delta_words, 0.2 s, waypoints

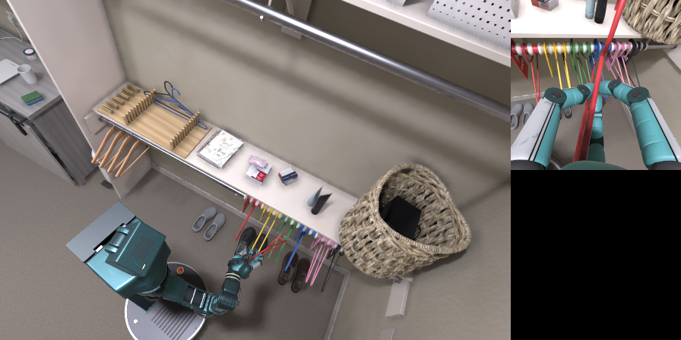R 177 1221 353, 69 44 57, 51 27 -82, 4, tips 0 -7 151, 10 6 152, -11 6 153. Base. Camera 2320, 11 83 54, 99 -14 0

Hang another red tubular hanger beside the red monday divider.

R left 30 down 35 away 27 tipaway 1 ccw 10 tipright 1 open 1t500497500i500500499m500500500 B500500500
